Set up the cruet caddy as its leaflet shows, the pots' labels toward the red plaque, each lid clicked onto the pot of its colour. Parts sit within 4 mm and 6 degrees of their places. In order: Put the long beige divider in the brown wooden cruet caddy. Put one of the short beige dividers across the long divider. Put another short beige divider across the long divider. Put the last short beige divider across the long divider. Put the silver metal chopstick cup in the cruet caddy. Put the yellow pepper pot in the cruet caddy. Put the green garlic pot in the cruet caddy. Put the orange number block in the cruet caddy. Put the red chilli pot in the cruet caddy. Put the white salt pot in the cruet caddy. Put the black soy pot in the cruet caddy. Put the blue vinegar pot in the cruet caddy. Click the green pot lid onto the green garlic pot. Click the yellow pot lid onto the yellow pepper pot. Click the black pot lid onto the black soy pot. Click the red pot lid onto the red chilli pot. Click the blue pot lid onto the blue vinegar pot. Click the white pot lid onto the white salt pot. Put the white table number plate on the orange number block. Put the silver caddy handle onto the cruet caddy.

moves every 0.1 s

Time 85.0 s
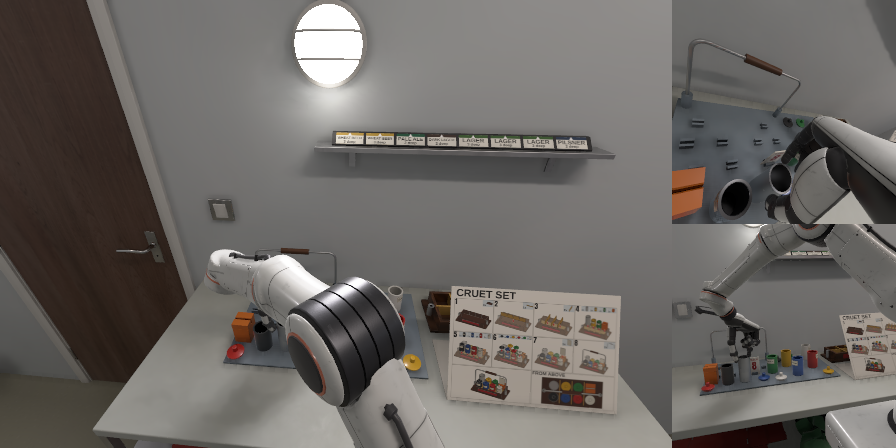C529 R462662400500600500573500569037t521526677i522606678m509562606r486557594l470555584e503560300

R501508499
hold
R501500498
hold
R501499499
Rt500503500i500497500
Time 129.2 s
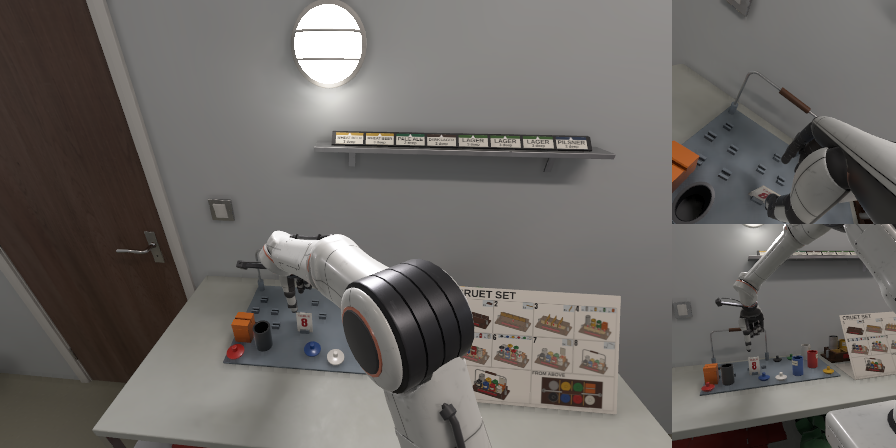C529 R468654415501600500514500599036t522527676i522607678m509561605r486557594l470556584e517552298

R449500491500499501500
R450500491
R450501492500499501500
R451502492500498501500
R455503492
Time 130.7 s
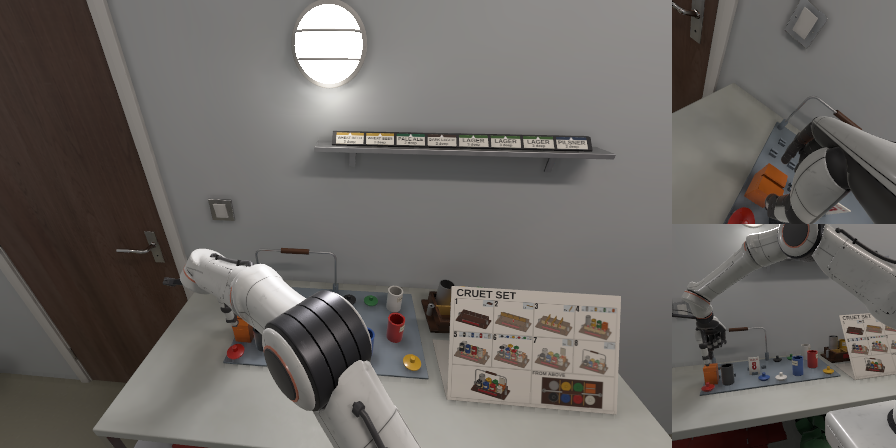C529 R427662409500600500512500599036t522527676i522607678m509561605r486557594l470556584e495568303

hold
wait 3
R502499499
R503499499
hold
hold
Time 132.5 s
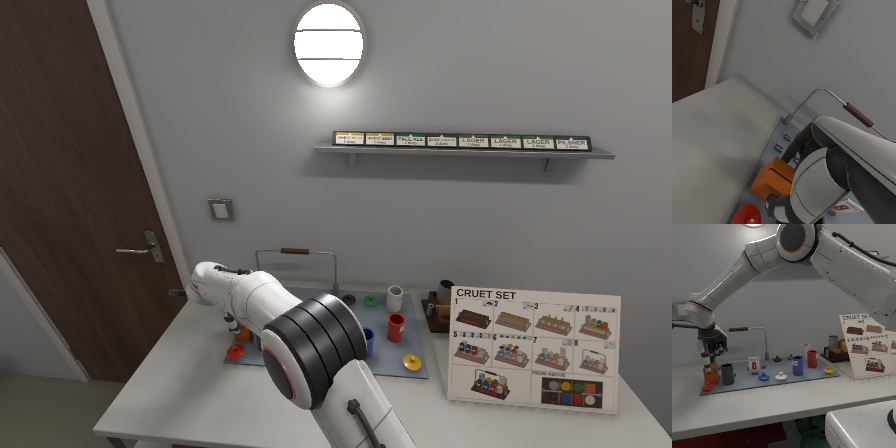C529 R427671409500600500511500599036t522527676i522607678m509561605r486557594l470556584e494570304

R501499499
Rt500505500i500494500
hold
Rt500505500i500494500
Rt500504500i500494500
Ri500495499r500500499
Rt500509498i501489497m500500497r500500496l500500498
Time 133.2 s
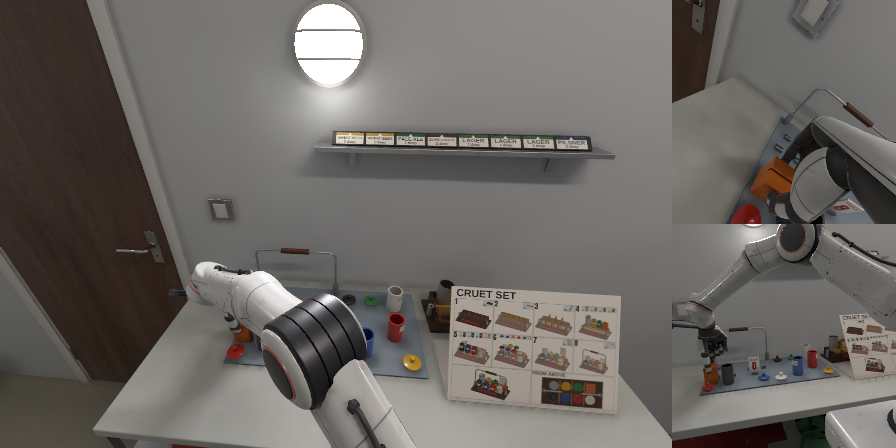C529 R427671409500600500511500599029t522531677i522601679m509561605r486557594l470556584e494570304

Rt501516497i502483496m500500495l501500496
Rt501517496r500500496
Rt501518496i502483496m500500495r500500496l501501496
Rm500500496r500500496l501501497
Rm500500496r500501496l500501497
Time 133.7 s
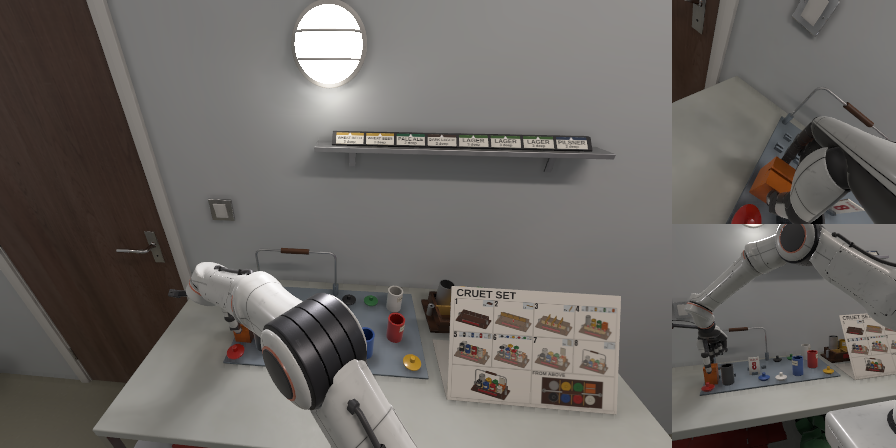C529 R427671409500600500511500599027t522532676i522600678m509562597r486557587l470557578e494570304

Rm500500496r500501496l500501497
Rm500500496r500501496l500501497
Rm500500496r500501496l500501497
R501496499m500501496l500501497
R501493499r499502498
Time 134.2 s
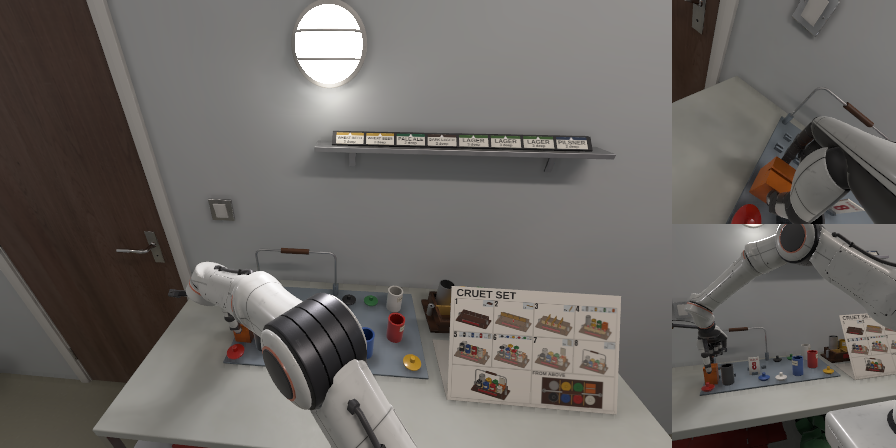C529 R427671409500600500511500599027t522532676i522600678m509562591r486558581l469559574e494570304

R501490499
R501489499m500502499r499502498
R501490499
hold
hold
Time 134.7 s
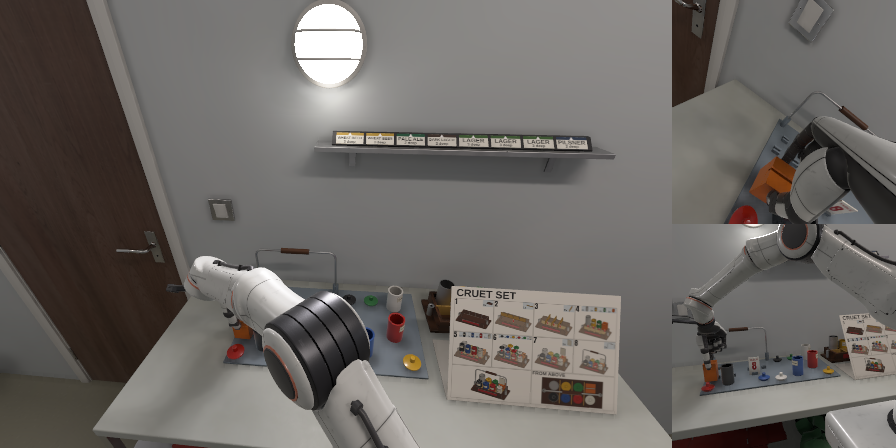C529 R427667409500600500511500599028t522532676i522600678m509564589r486560580l469559572e495569303

hold
R502491505
R504482511
R509475516
R515473518
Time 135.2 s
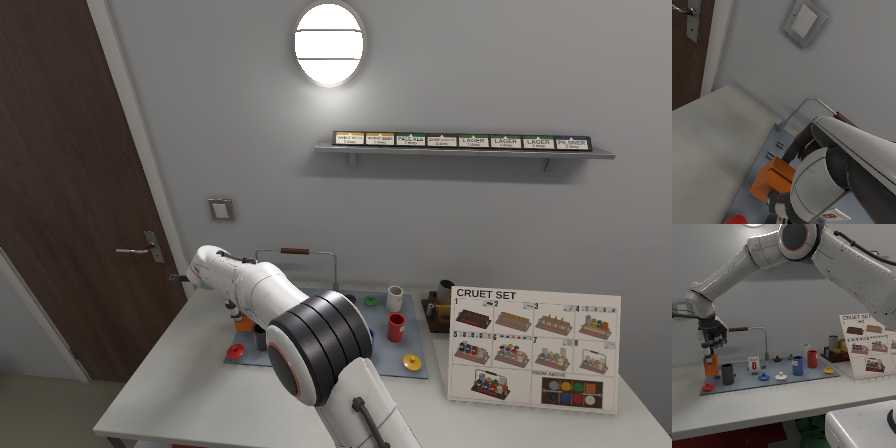C529 R429661413500600500511500599029t522532676i522600678m509564589r486560580l469559572e496569305

R523473519
R532474517
R540478513
R548483510500499500500
R553488507
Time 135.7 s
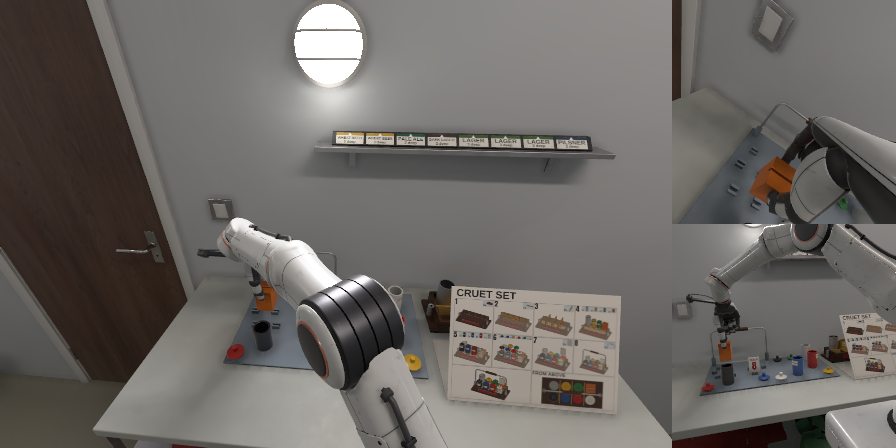C529 R447649422500600500510500599028t522532676i522600678m509564589r486560580l469559572e506563305

R554491504
R554493502
R554493502500499499500
R554493503
R554493503
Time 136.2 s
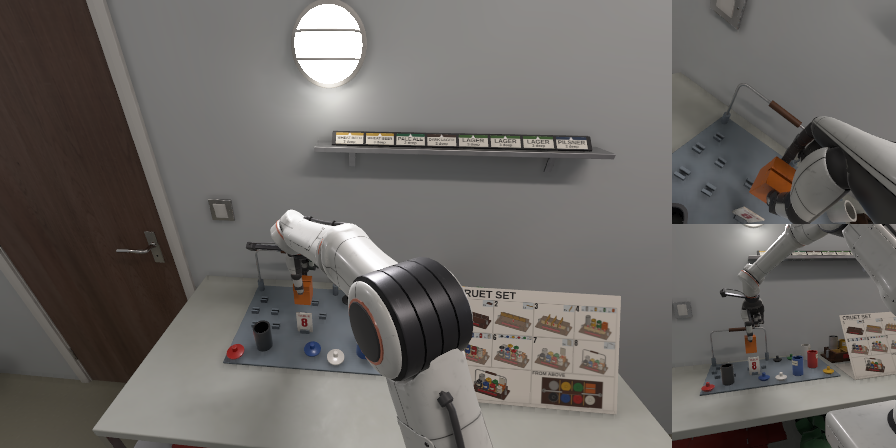C529 R477646425501600500509500600028t522532676i522600678m509564589r486560580l469559572e520553301

R553494502
R554493502
R555492503499499499500
R554493503
R554494503
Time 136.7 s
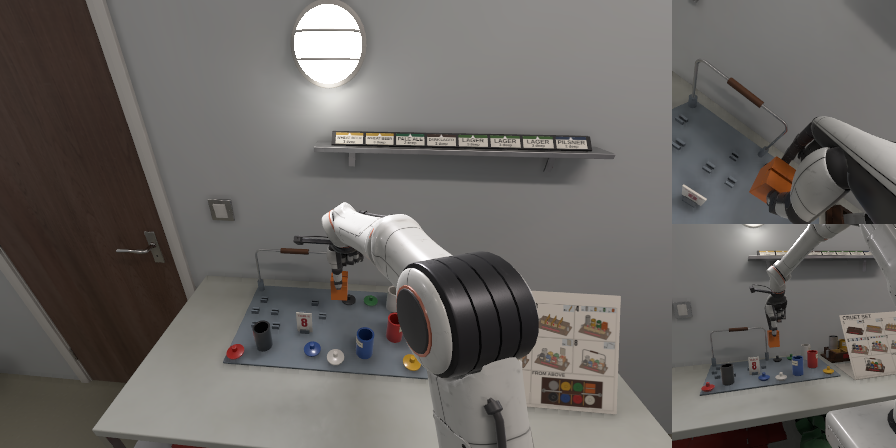C529 R505643427502600499508501600028t522532676i522600678m509564589r486560580l469559572e531548298

R554494502500500500500
R549493502
R543494502
R534496502
R526497501
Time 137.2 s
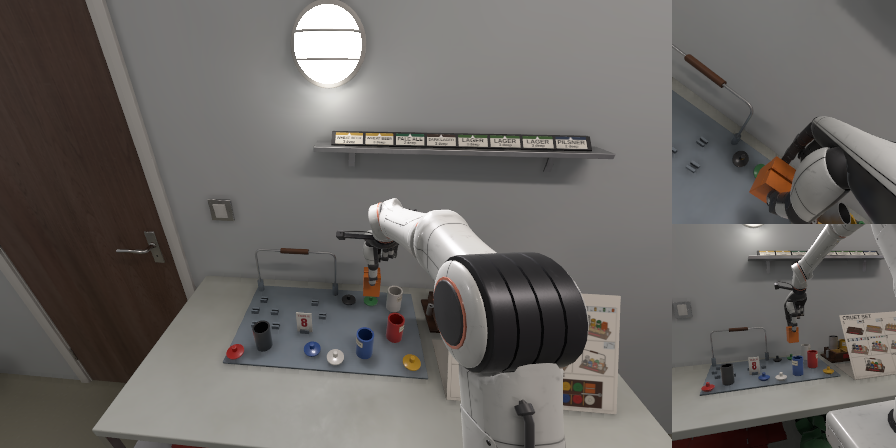C529 R530641429501600499507501600028t522532676i522600678m509564589r486560580l469559572e539547297

R514498499
R505498499
R500498499500499499500
hold
R500499499
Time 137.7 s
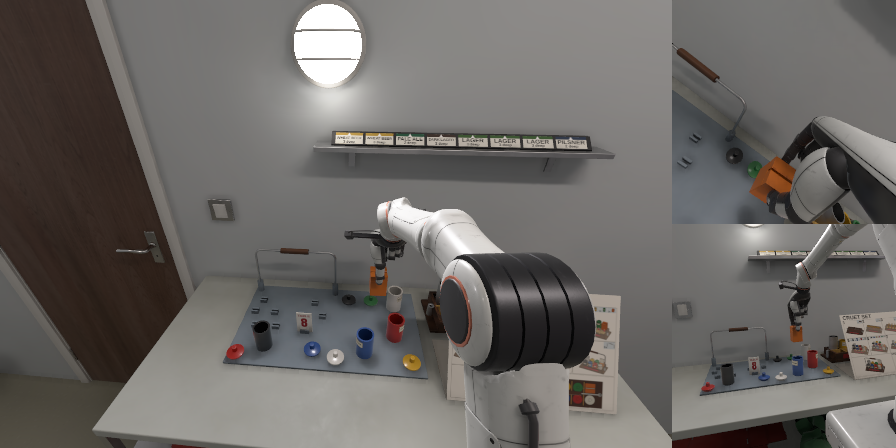C529 R534640429502600499507501600028t522532676i522600678m509564589r486560580l469559572e540547297

hold
hold
R500499499
hold
R500499499
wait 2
R501499499501500501500 B500499500
B500492500
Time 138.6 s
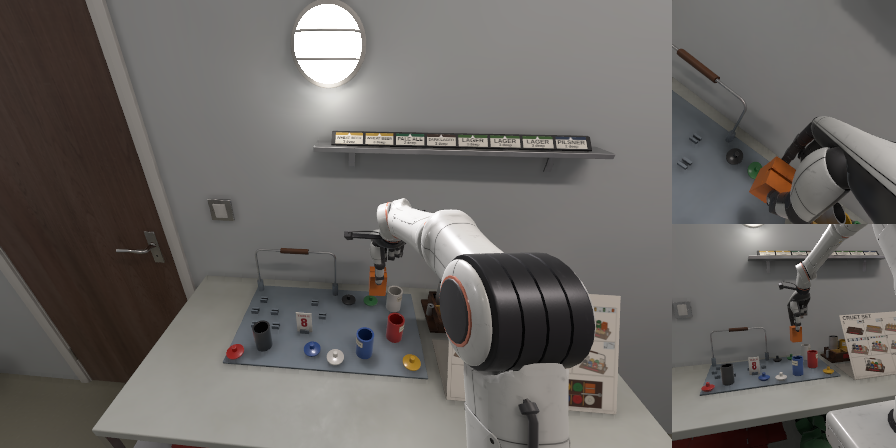C529 R534641429502600499507501600028t522532676i522600678m509564589r486560580l469559572e540547297

R501498498 B499478500
B498462501
R504498498 B497451501
B497446500
B497446500
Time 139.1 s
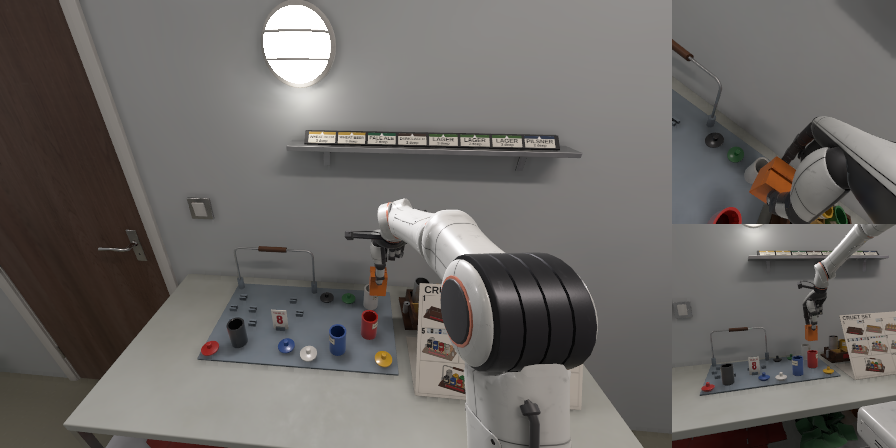C529 R534641429502600499507501600028t522532676i522600678m509564589r486560580l469559572e537547297

B497451500
B498463500
B499477500
hold
hold
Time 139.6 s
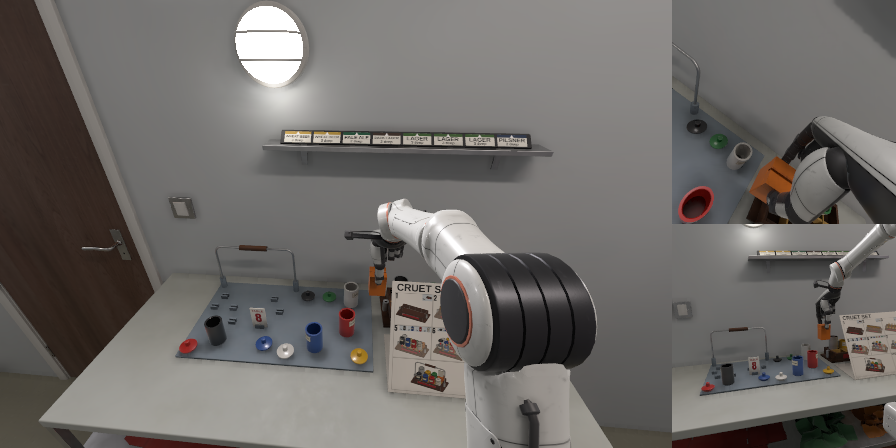C529 R533641429501600499507501600028t522532676i522600678m509564589r486560580l469559572e540547297

hold
hold
hold
hold
hold
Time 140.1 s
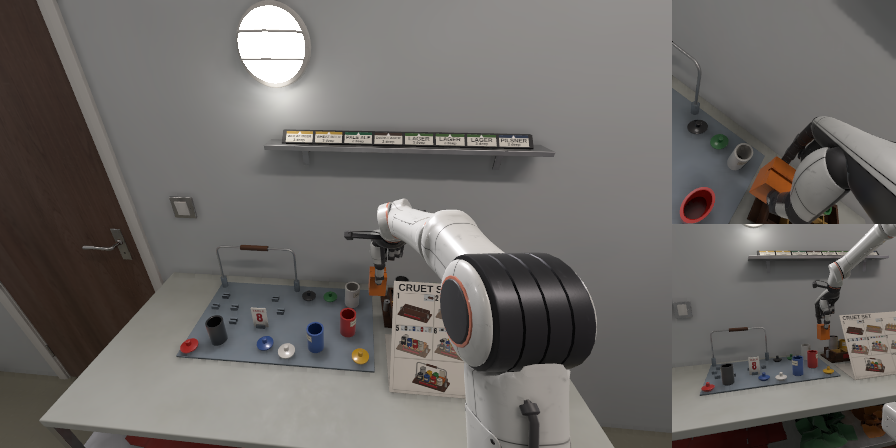C529 R533641429501600499507501600028t522532676i522600678m509564589r486560580l469559572e540547297

R509497500
R519495502
R528493504
R535492505
R542491507500499500500
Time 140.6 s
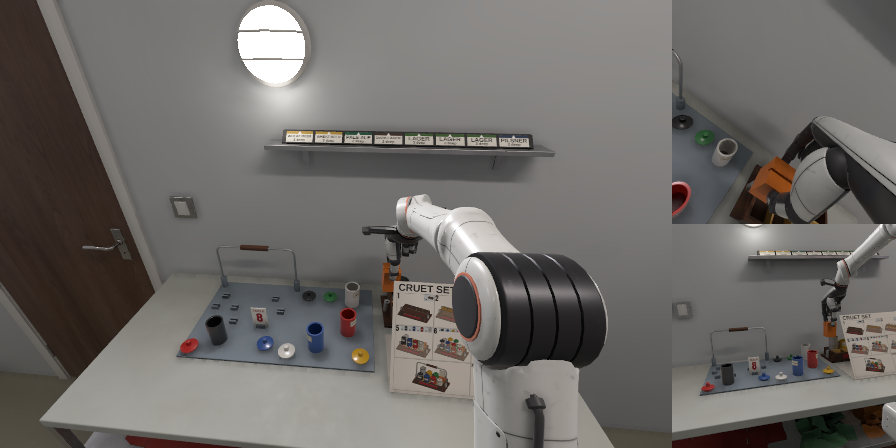C529 R547638431502600499506501600028t522532676i522600678m509564589r486560580l469559572e543548298

R547491508
R549490508
R550490508
R550490508501500500500
R549491508501499500500
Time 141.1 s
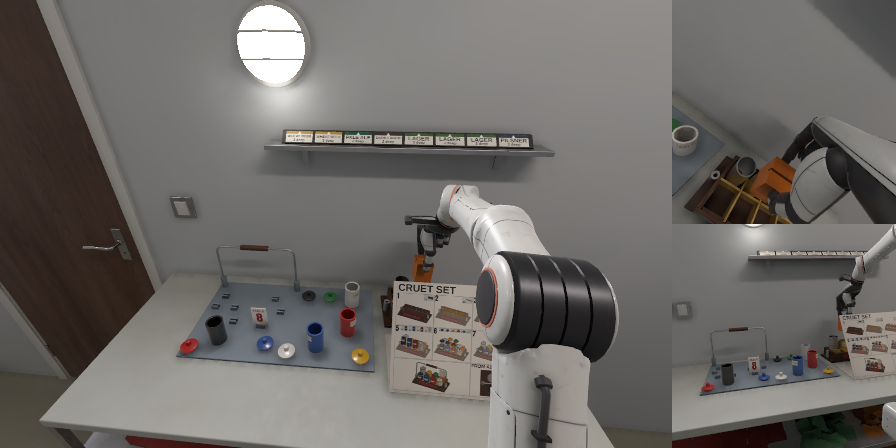C529 R573634436501600499505501600028t522532676i522600678m509564589r486560580l469559572e552552303

R550493508
R549496507
R545502507t502517497r500501499
R538509506
R531517505
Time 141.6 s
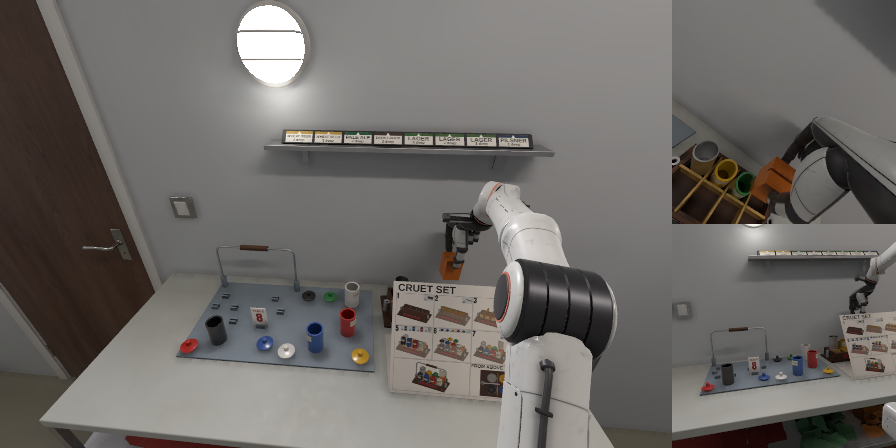C529 R597635441501600499505501600029t522532676i522600678m509564589r486561579l469559572e563561311

R525522503
R518528502
R511531501
R506529500
R502523499
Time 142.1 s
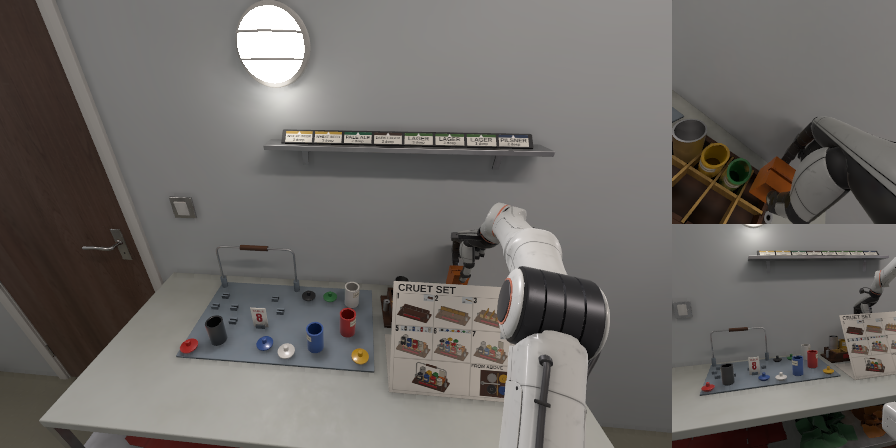C529 R605651442501600499505501600029t522532676i522600678m509564589r486561579l469559572e568567315

R500516498
R499510499500499500500
R500506499
R500504499
hold
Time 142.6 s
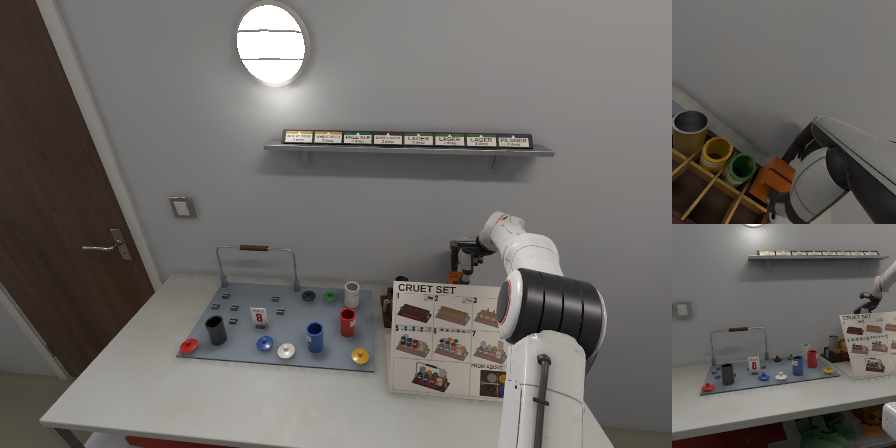C529 R605656442501600499504501600029t522532676i522600678m509564589r486561579l469559572e569569316

R499500499
hold
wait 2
R500501499499500499500
R500504499
R499505500
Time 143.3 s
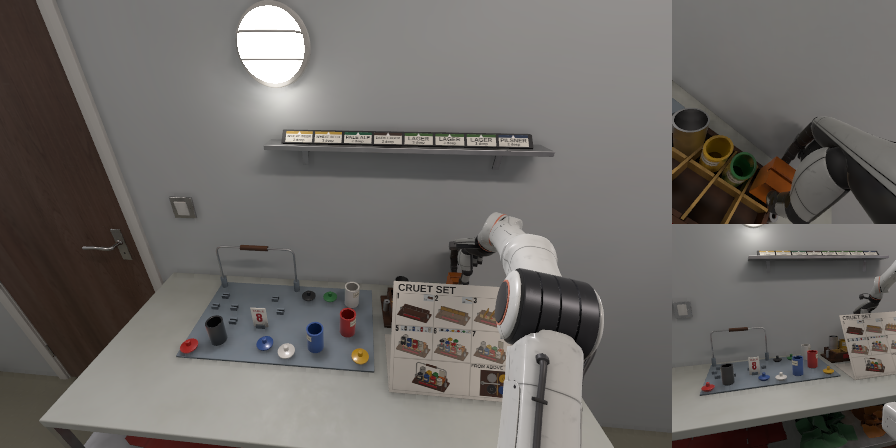C529 R605658442502600498504502600029t522532676i522600678m509564589r486561579l469559572e569570317

R499503499
R499501499500499500500
hold
R500499499500500500500
hold
hold
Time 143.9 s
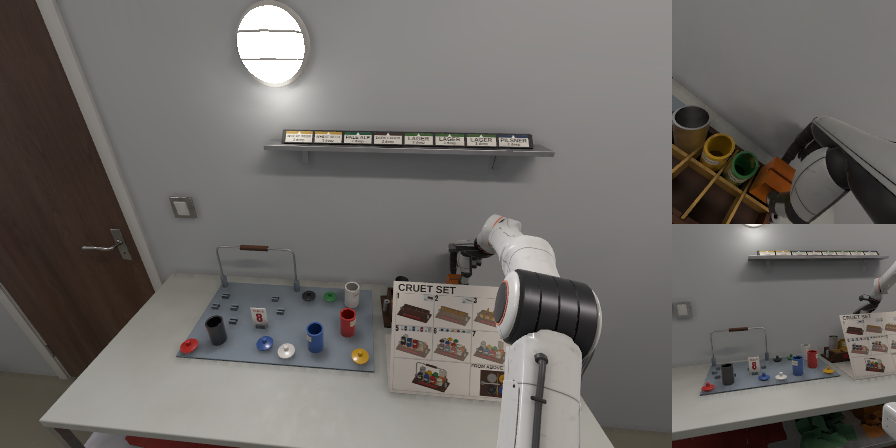C529 R605659442502600498503502600029t522532676i522600678m509564589r486561579l469559572e569570318

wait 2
R500500498
R500502498
R500505499
R499508499
R499511499
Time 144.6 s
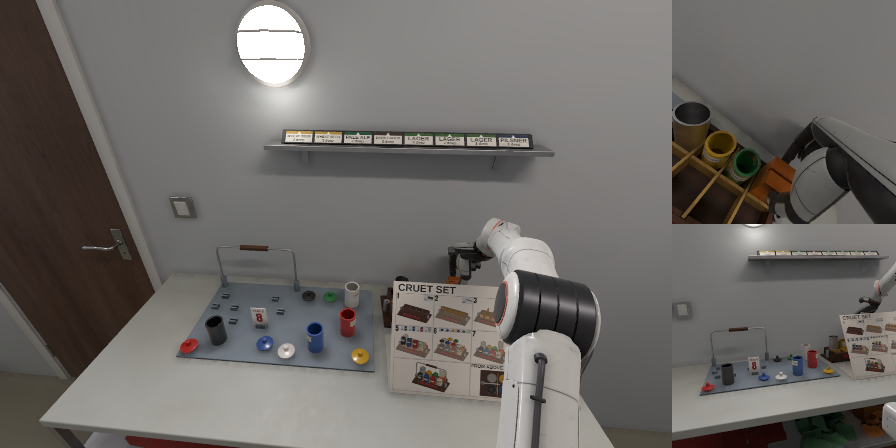C529 R605663442502600498503502600029t522532676i522599678m509564589r486561579l469559572e569571318

R500513499
R500514499
R500512499
R500508498
R500505498
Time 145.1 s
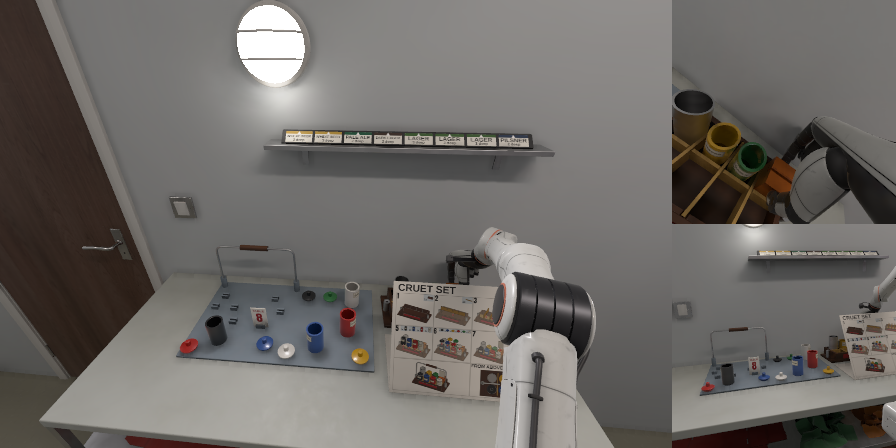C529 R605669442502600497503502600029t522532676i522599678m509564589r486561579l469559572e570573319

R500503499
hold
R499499499
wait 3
R500500499t500514497i501488498
Rt500505499i500496499
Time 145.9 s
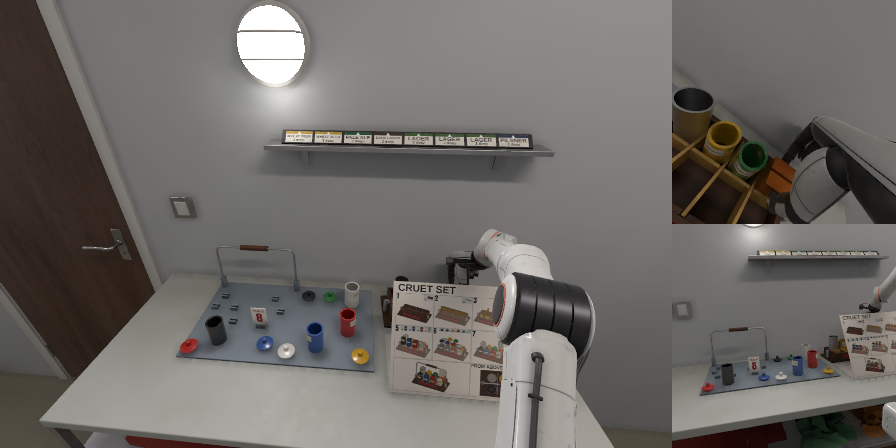C529 R605670442502600498503502600029t522532676i521600678m509564589r486561579l469559572e570573320

Rt500499500i500501500
Rt500499500i500501500
Rt500498500i500502500
R499499499t500498500i500502500
Rt500496500i500504500
Rm500500501r500500501l500500501
Rt500498500m500499507r500499502l501497504
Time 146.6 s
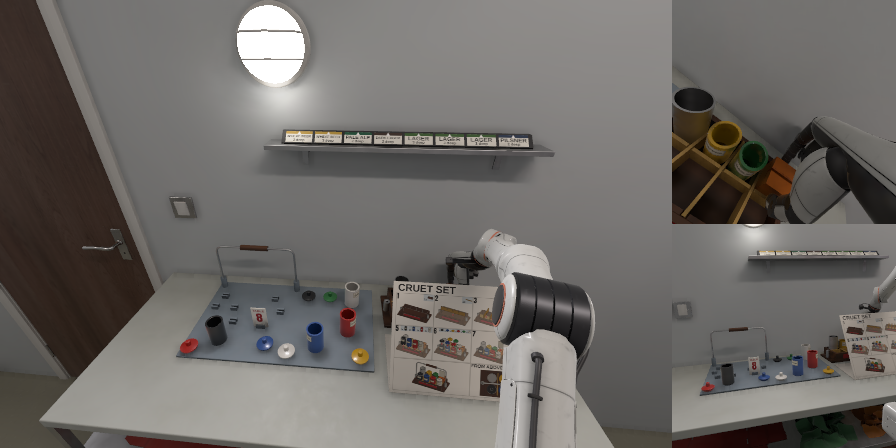C529 R605670442502600498503502600037t522527676i521605678m509564589r486561579l469559572e570573320

Ri500501500m500499508r500497509l501497507
Ri500501500m499500508r500498506l500499505
Rm499499508r500496506l500499503
R500497499m500499507r500498505l501500502
R500490499m500500503l501500502
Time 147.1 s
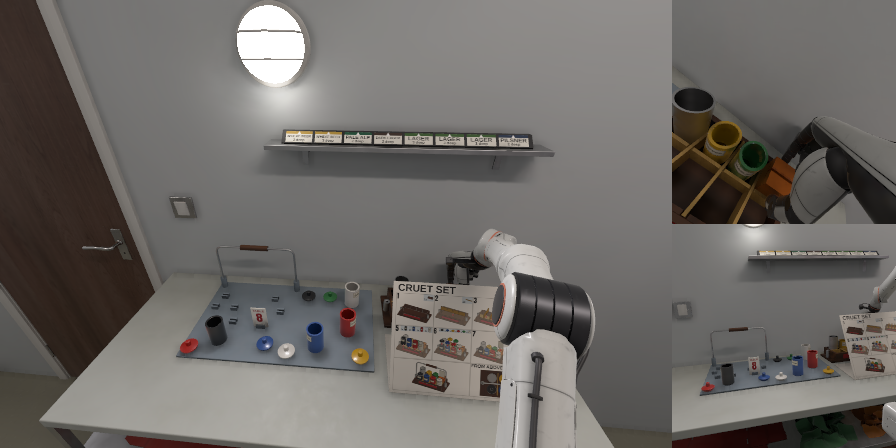C529 R605670442502600498503502600037t522526676i521606678m509562602r486556589l469556579e570573319

R499481499m500500503r500500503l501500502
R495475498r500501502l500500502
R488475497500501500500r500501502l500500502
R478477495r500501502l500500503
R469480494500502500500
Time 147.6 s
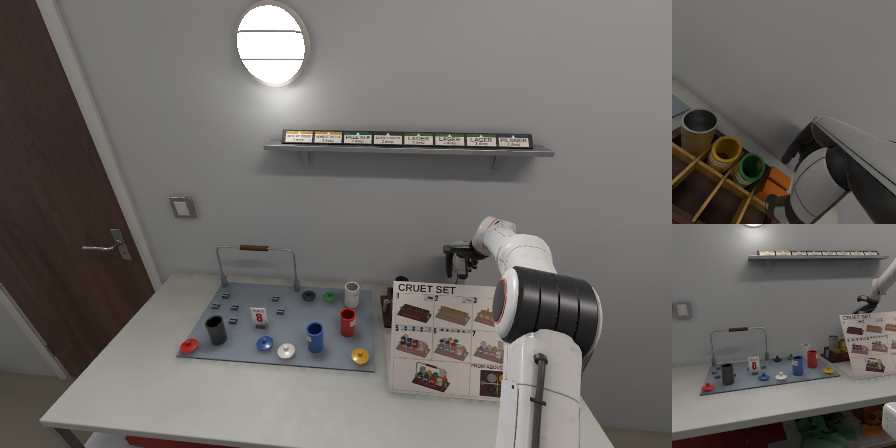C529 R600659441502600498504502600037t522526676i521607678m509562605r486557593l469556583e566567316

R460484492
R452488490499502500500l501500501
R449492490500503500500
R447495490500503500500
R448496490499502501500
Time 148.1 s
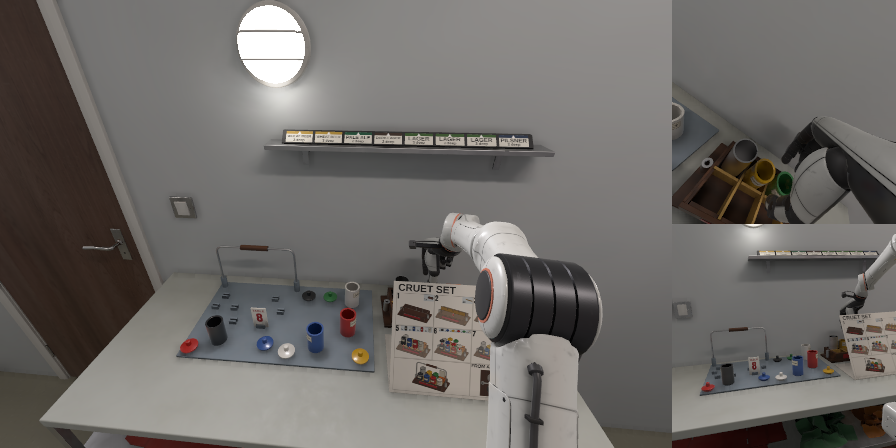C529 R575653437502600499510501600037t522526676i521607678m509562605r486557594l470556585e554556308

R447496490499502501500
R448496489500502500500
R448496489500502500500
R447496489500503501500
R449497490500503501500
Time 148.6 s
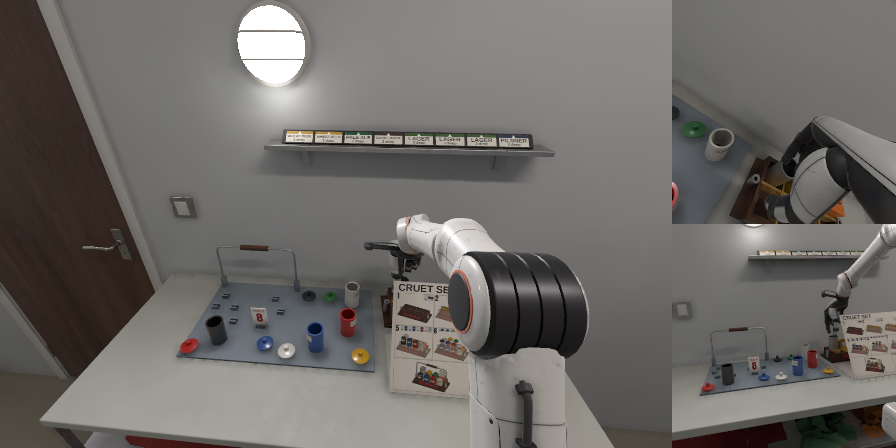C529 R545651431501600500514500599037t522526676i521607678m509562605r486557594l470556585e543550302

R449498489500502500500
R448498487500502500500
R451500483500503500500
R455504479
R463507476500501501500
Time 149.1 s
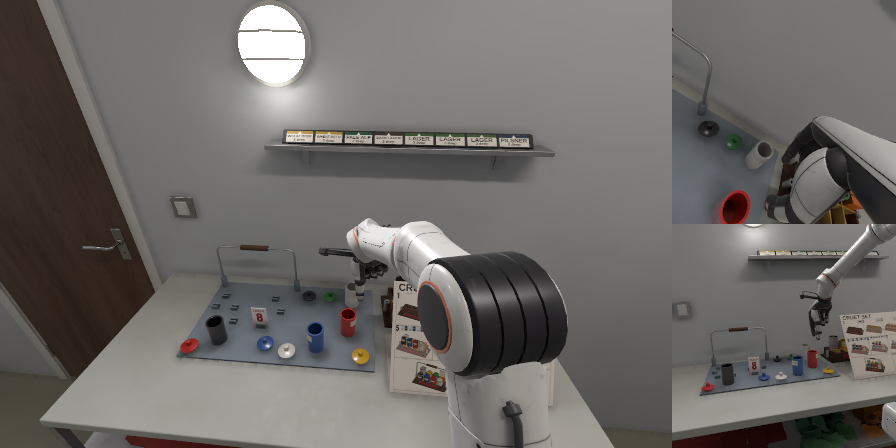C529 R518652424501600501519499598037t522526676i521607678m509562605r486557594l470556585e534547296

R473510474499501501500
R485510476
R492511479
R498510487
R500509495
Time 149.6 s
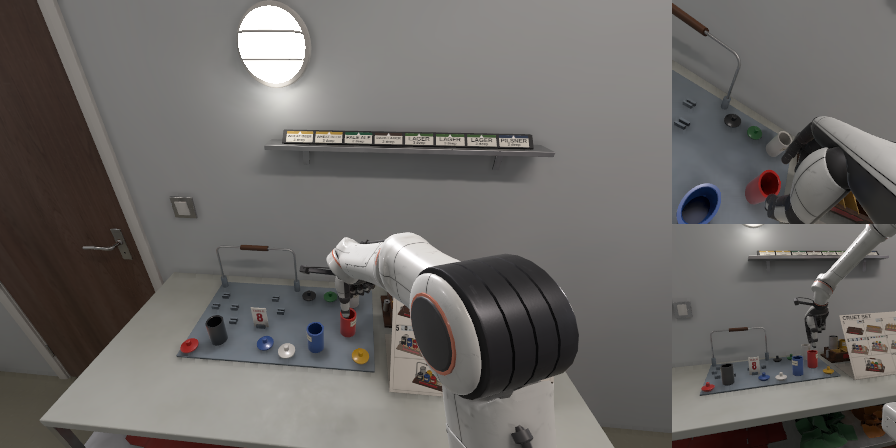C529 R509658413500600500520500598037t522526676i521607678m509562605r486557594l470556585e531545292

R501507499
R501505499
R501502499
hold
R501499499501501500500
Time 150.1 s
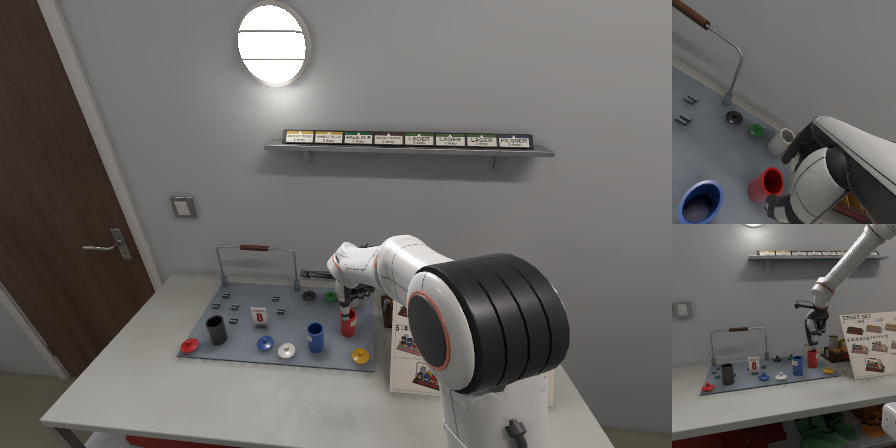C529 R509661413500600500520500598037t522526676i521607678m509562605r486557594l470556585e531546293

hold
R500499498500500500500
hold
hold
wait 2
R502498499
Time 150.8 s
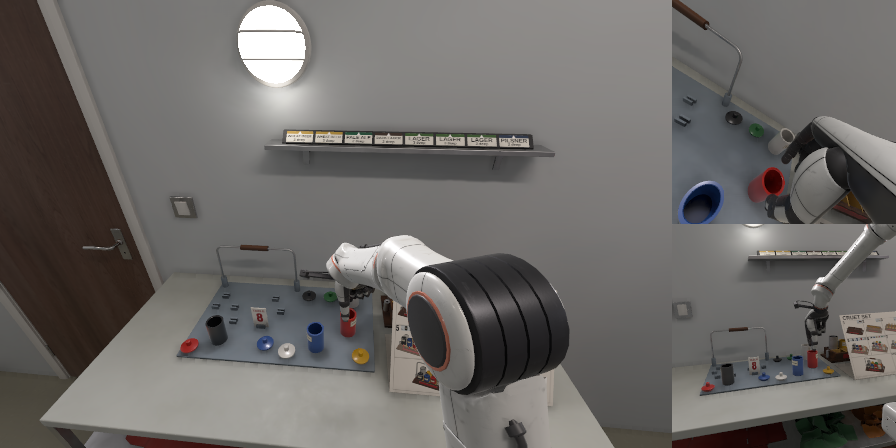C529 R509661413500600500520500598037t522526676i521607678m509562605r486557594l470556585e531546293

hold
hold
hold
R501510499
R500520499
R500521499
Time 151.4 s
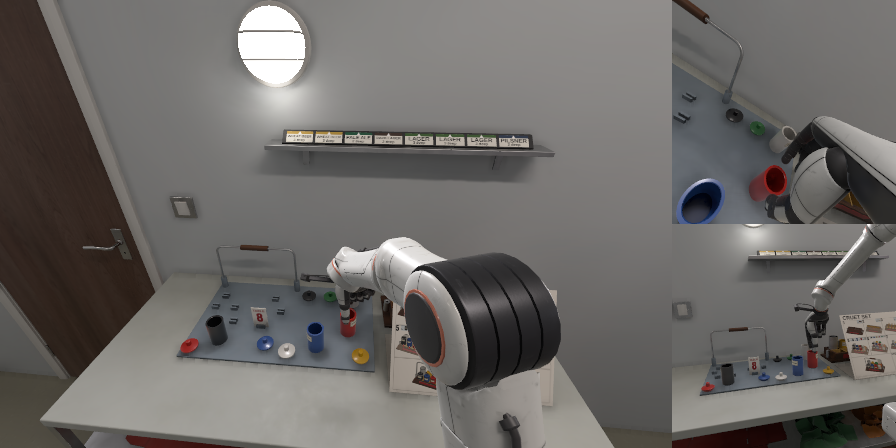C529 R509665413500600500520500598037t522526676i521607678m509562605r486557594l470556585e531547295

R501514498
R501507498
hold
hold
hold
Rt500505500i500495500
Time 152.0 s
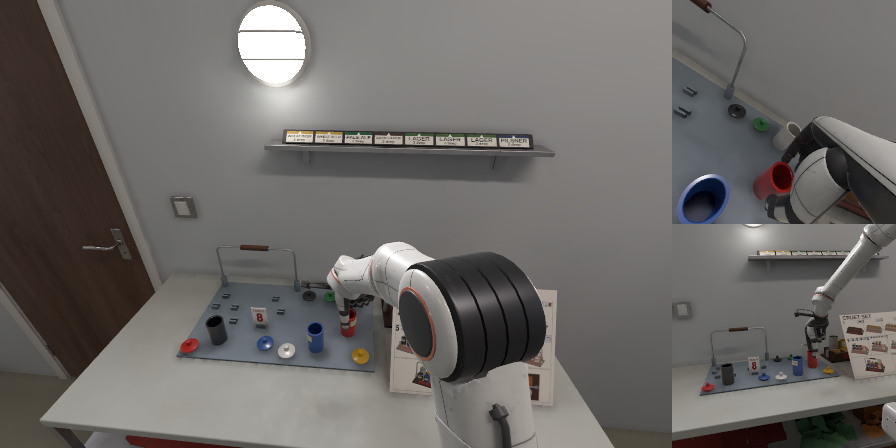C529 R509669413500600500520500598037t522526676i521607678m509562605r486557594l470556585e530548297

hold
Rt500505500
Rt500504500i500496500
Rt500504500i500495500
Rt500504500i499500500
Rt500502499i500497499l500500499
Rt500508498i501491498m500500497r500500496l500500497
